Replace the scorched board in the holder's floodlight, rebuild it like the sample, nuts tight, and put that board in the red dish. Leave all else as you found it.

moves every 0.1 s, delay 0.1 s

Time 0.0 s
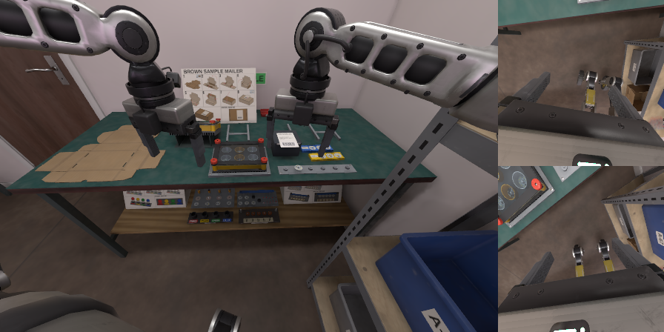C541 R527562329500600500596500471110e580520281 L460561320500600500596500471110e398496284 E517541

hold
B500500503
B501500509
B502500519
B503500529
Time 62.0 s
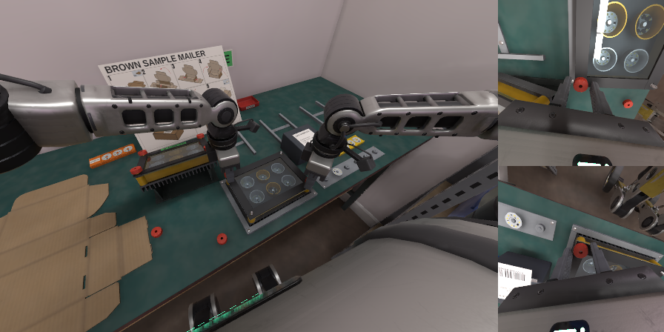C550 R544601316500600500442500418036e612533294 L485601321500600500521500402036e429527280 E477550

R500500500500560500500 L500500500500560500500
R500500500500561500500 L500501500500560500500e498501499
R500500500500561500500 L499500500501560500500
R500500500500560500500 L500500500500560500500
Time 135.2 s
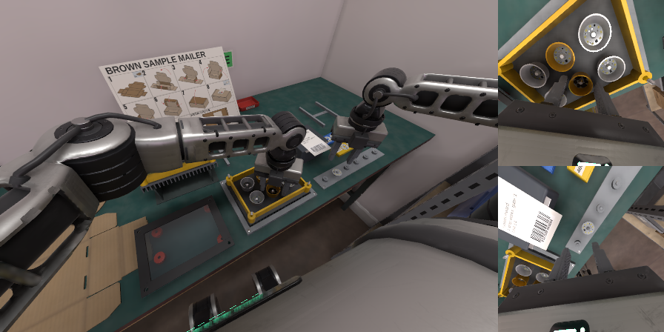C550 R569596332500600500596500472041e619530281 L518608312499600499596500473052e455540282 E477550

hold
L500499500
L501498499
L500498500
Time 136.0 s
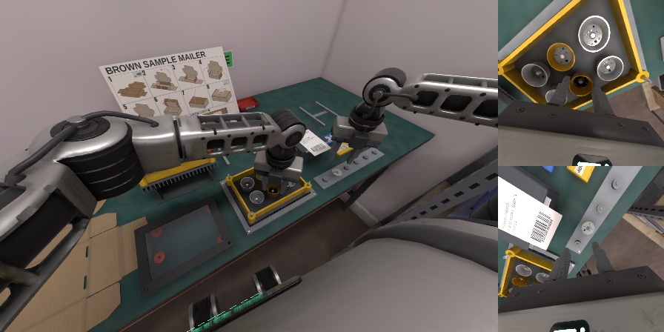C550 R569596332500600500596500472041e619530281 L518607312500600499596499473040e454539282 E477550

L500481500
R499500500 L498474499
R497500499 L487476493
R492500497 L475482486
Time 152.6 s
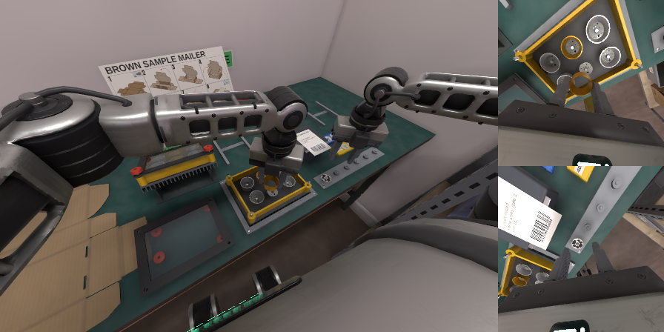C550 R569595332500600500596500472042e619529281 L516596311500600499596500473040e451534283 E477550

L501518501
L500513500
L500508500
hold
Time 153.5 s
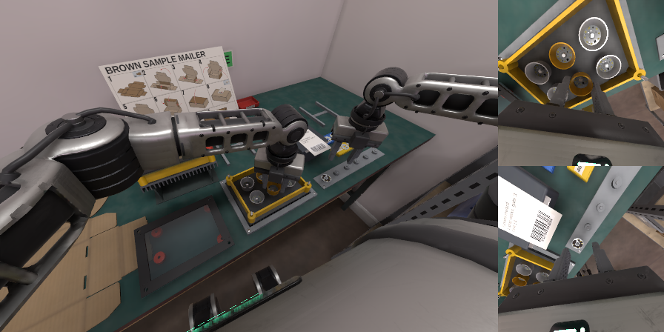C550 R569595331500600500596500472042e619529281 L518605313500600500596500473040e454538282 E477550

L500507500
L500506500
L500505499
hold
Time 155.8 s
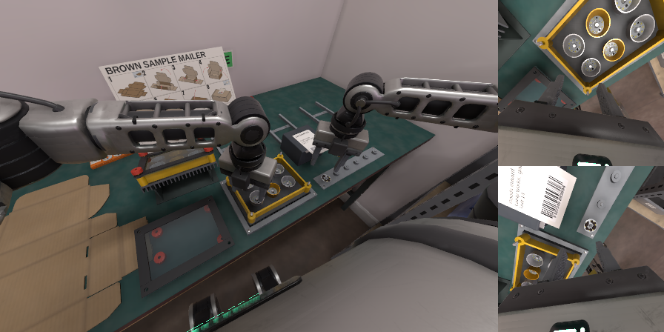C550 R553596324500600500592500461055e615533289 L497596301500600500591500459062e428532280 E477550

R447500477500512500506 L448501472499511501504
R447500477500512500500 L448500472499511500500
R447500476499512501506 L448501471500511500505
R447500477500512501500 L449501471500511501500
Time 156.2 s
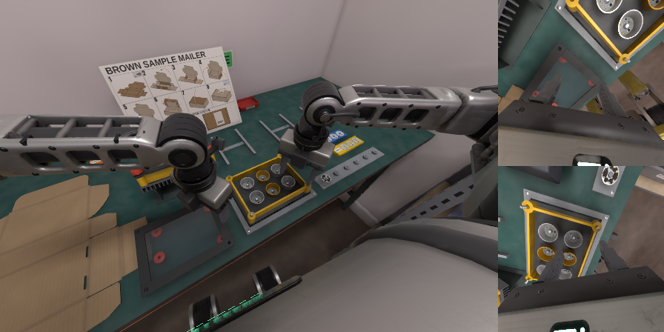C550 R530596314501600500584500446067e601540305 L475595289501600500583500445070e406530270 E477550

R447500477500511500506 L449501472499511501504e458495457
R447500477500511500500e439512527 L448501473499511500500e459494450
R447501478500512500505e438509521 L449501472499511500504
R450502478500512501500 L450501472500510501500
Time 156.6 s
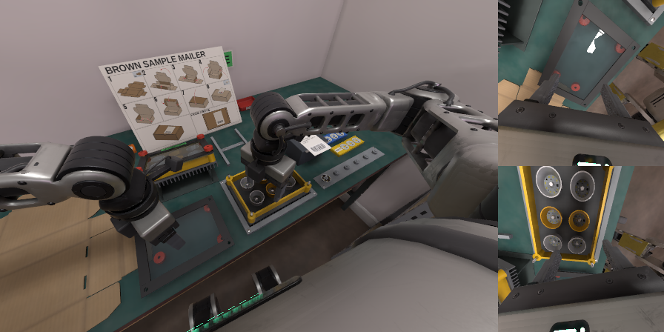C550 R507596304500600500574500432079e577546319 L453596277500600500573500432079e387528250 E477550

R455505480499512501500 L453503474500510501500
R468513485499511501500 L464509480500511500500
R480521491499511502500 L476517487500511499500
R491525497499511503500 L488523494501510499500
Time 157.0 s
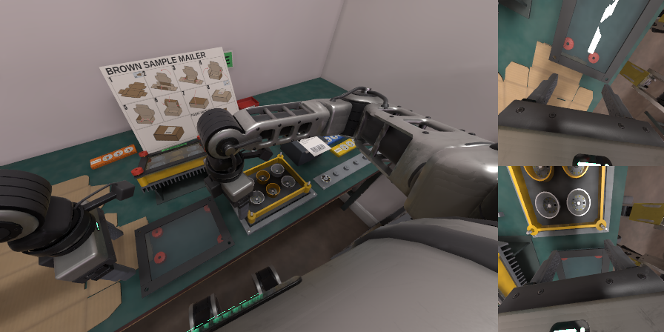C550 R489598297500600499562499422084e555551323 L435597267500600500563500423083e376529225 E477550

R497524499499509503500 L496525498501509499500
R500517500499506502500 L500521500501507499500
R501510500499503501500 L501514501501504499500
R500504500 L500507500500502499500
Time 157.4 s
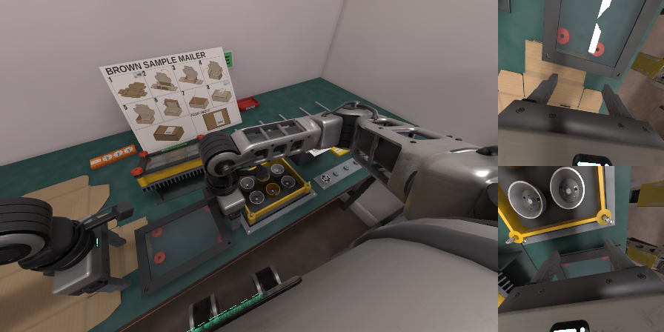C550 R486608295497600498549500413084e555557321 L431607265503600502550500414083e375534220 E477550

hold
hold
hold
R500504500 L500504500
R499509500 L501509500
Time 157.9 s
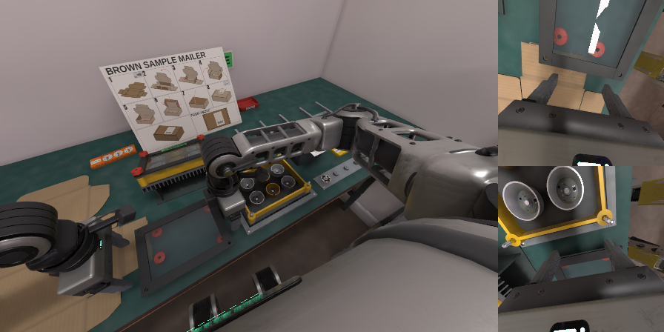C550 R486609295496600497549500413084e556558320 L431609265504600502549499413083e375534220 E477550

R498513499 L502513501
R497514499 L503514502
R496510498 L504510502
R494504497 L505504503
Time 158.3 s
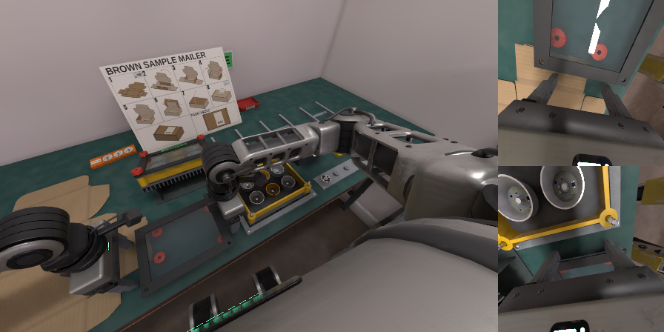C550 R485614295496600497549499413084e555560319 L432614265504600501549499413083e375537222 E477550

R494501497 L506501503
R495501497 L505500503
hold
hold
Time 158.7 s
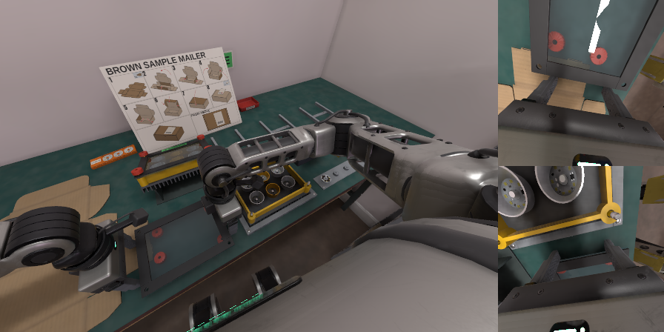C550 R484615295497600498549500413084e553561319 L433615266503600501549499413083e376538225 E477550

R495497497 L505497503
R495493497499501502500 L505493503e500495502
R495485497 L505485503e499491500
R495479497 L506479503e499490499
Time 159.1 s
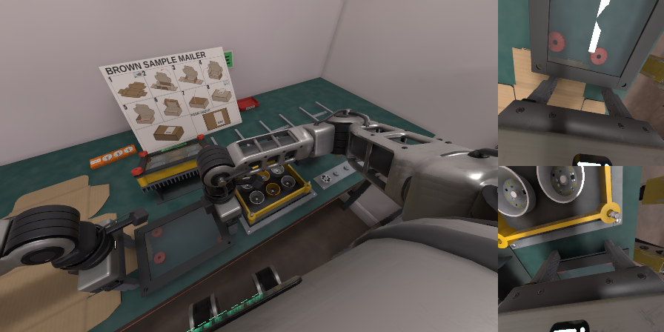C550 R484615294498600498549499413084e553560319 L433615266502600500549499413083e376537225 E477550

R494473497 L505473503e499488497
R496471498 L507471504
R504472503 L514473509
R513477509 L524478516
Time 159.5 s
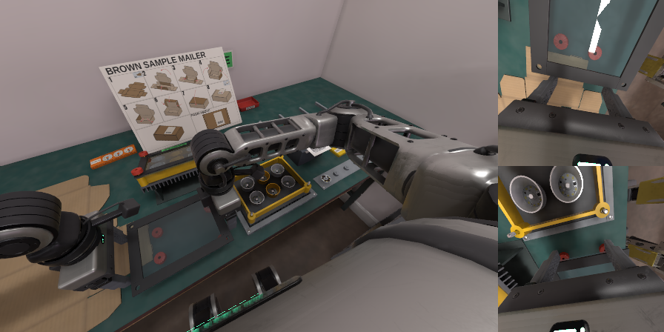C550 R484604295498600498549500413084e552556321 L433604266502600500549499413083e376532224 E477550

R524485517 L534484523
R532490522 L542490528
R538495526 L549494532e528496557
R541497529 L552497535
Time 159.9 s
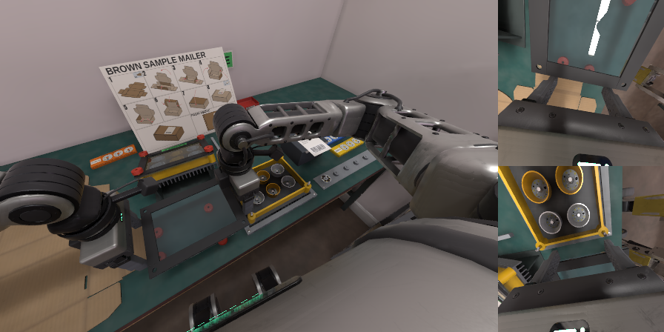C550 R493598301498600499549500413084e566551321 L442598272502600500549499413083e381530240 E477550

R543499530 L554498536
R544499529 L555498536
R544499529 L555498536
R543499529 L554498536
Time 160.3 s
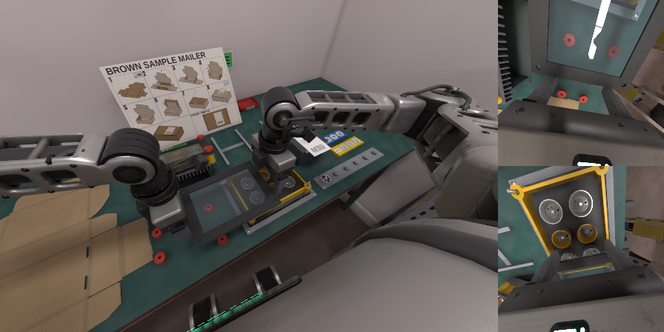C550 R516598316498600498549500413084e589546313 L464598287501600500549499413084e397530262 E477550

R539500527 L550499533e544503529
R534501523 L545500530e541500523
R525503517 L535502523e533502516
R516504511 L527503517
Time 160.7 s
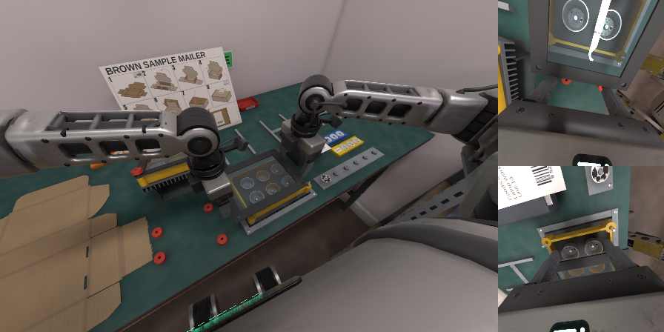C550 R534598329498600498549500413084e603541303 L483598300502600499549499413084e415531275 E477550

R506505505 L517503511
R499505500 L510503506
R496503497 L507502504
hold
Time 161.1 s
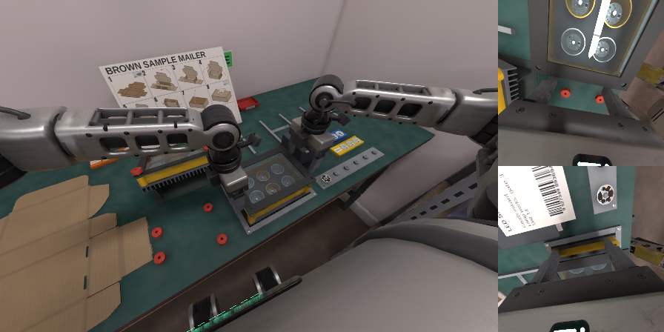C550 R540600333498600498549500413084e605540301 L489600304502600500549499413084e422533278 E477550

hold
hold
R494500497
R494501497 L505499502
R494503497 L505501502
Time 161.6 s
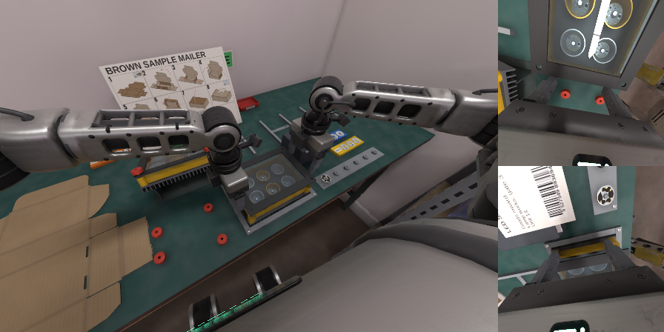C550 R540600333498600499549500413084e606540301 L489601304502600500548499413084e422533278 E477550

R494505496 L505503502
R494505497 L505503503
R494504497 L505501503
hold
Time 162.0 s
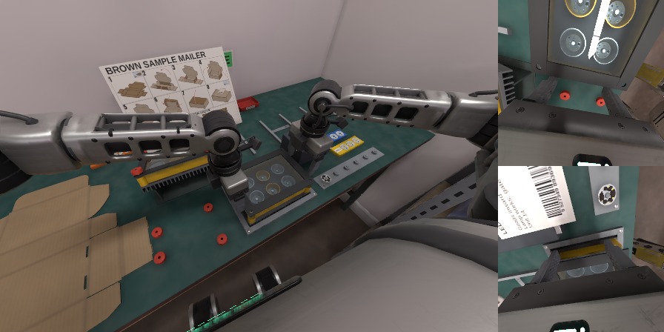C550 R540603333498600499549500413084e605540301 L489603304502600500549499413084e422534278 E477550

hold
hold
R494502496 L506500502
R494504496 L506503502
R494506496 L505506502
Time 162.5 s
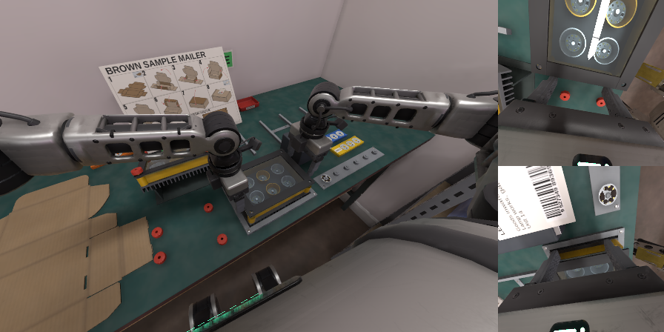C550 R540604333498600499549500413084e605541301 L489604304502600500549499413084e422535278 E477550

R494508496 L505507502
R494507496 L505505502
R495504497 L506502503
hold
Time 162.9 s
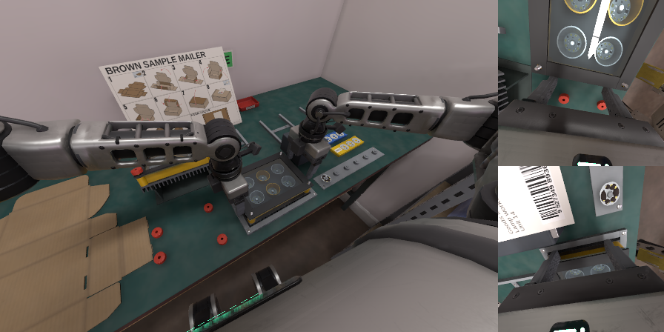C550 R540607333498600499549500413084e605542301 L489607304502600500549499413084e422537278 E477550

hold
L505498502
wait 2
R496500498499500501500 L503498501502499499500
R498499499500500500500 L501498500501499500500
R501494500500501499500 L495495497500500501500
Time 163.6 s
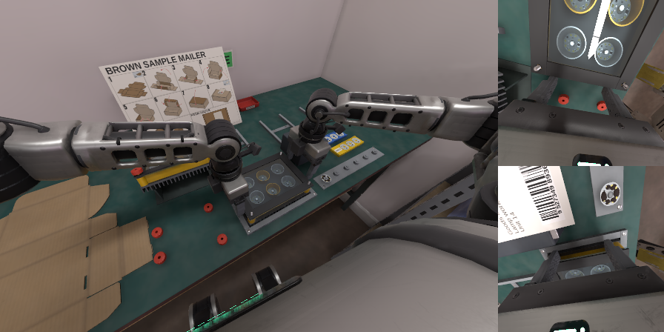C550 R540607333498600499549500413084e605542301 L489607304502600500549499413084e422537278 E477550

R504489502501501499500 L488493491500500502492
R503481501501499499500 L477493482
R496476498500496499496 L468495475500500501490
R482479492500488499500 L460497469e459492478
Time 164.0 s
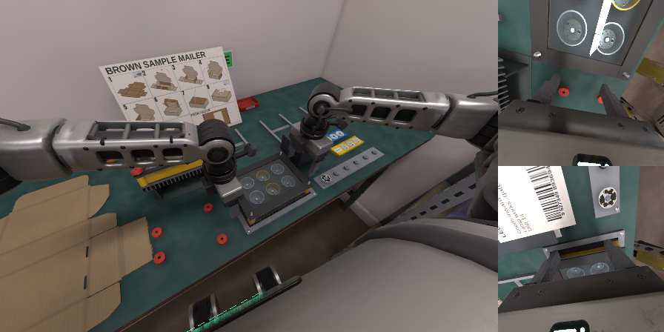C550 R541602333499600500549500413084e605541301 L484605300500600500549500413076e417535276 E477550

R468487486500480500493 L457499465499500500490e455491472
R457494481500473500500e473505524 L456500463
R451498478500469500493 L456501462499500500490
R447500476500467500500 L456501464
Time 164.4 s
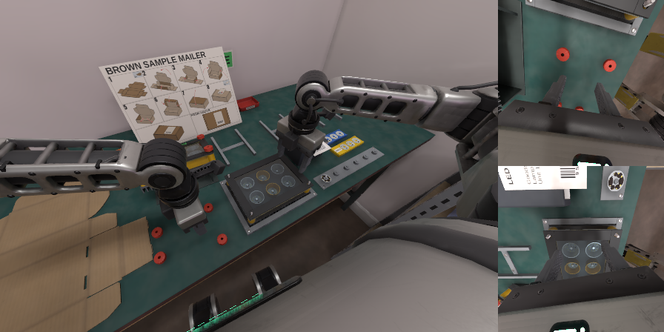C550 R529596328500600500571500429072e598541308 L466604285500600500549500413055e399532264 E477550

R447500476500467500493 L459503466500500500496
R447500477500467500500 L468507473
R448500476500466500493 L478511481
R448500476499466500500 L489511491499500501500
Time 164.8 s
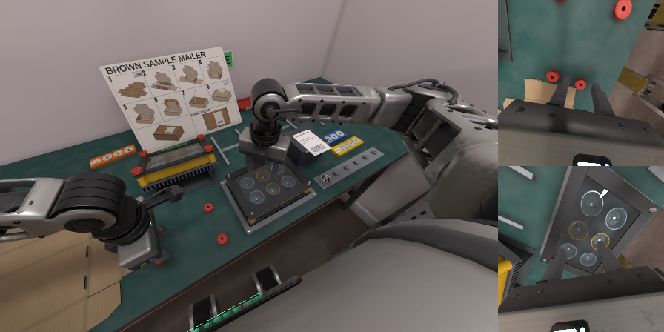C550 R506596318500600500596500472058e578546319 L449605271501600501549500413041e384532246 E477550

R447500477500467500493 L496509497
R448501477500468501500
R451502478500469501497
R461508482500475501500
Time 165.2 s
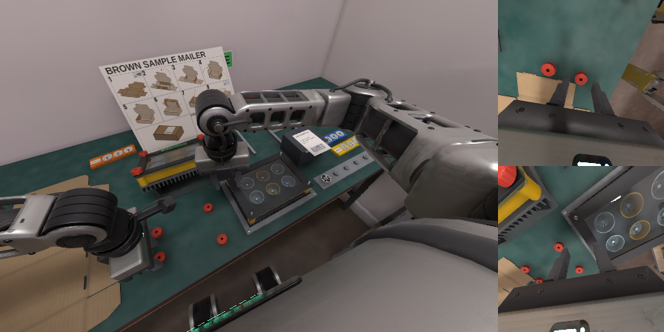C550 R484596307501600500598499521044e553548324 L446609269500600500549500413041e382534243 E477550

R472515487500482500500
R485522493500490500500
R494525498
R499522500
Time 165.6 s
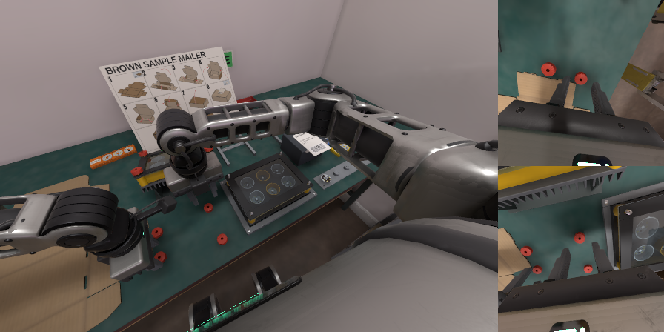C550 R471602302501600500588499548041e539550322 L446609269500600500549500413041e382534243 E477550

R501515500
R501507500
hold
R500500500
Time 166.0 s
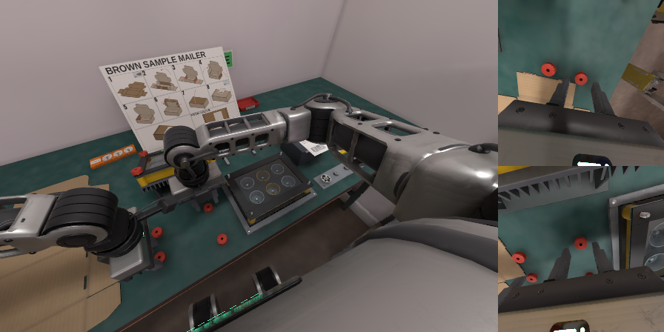C550 R471609302501600500588499548041e540553321 L446609269500600500549500413041e382534243 E477550

hold
R500501500 L500501500
R500503500 L500504500
R500507500 L500507500
R500512501 L499512499
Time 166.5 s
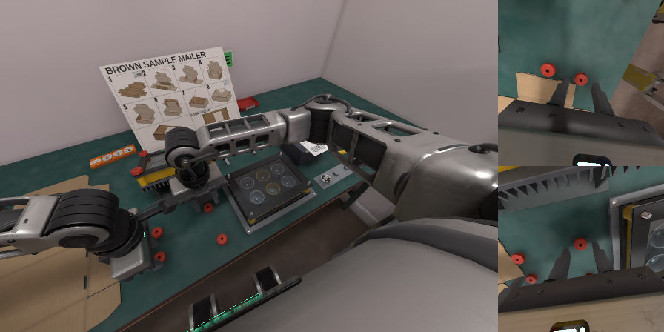C550 R471609302500600500588499548041e540553321 L446610269500600500549500413041e382534243 E477550

R500515501 L499515500
R500513501 L500513500
R500509500 L500509500
R500505500
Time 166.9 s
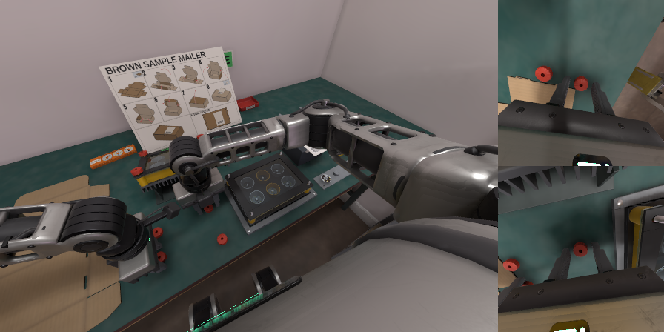C550 R471615302501600500588499548041e540556320 L446615269500600500549500413041e383537243 E477550

L500501500
hold
R500499500500500500478 L500500500500500500478
hold
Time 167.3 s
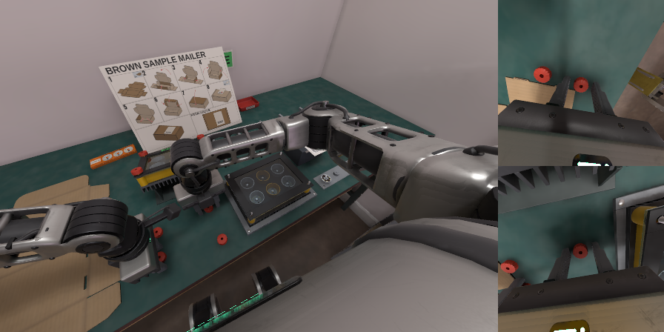C550 R471616302500600500588499548041e540556320 L446616269500600500549500413041e383538243 E477550

hold
hold
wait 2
R500495500500499500500 L500496500e500495501
R500487500 L500491500e499492500
